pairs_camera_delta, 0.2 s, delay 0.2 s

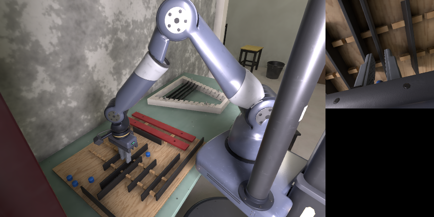R -147 195 745, 3 85 53, -80 -30 52, 20. Base. Camera 615, -3 -85 -53

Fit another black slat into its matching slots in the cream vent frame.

position x=+1 y=+21 z=+13 rotation rx=+0.0 ry=+0.0 rz=+0.1
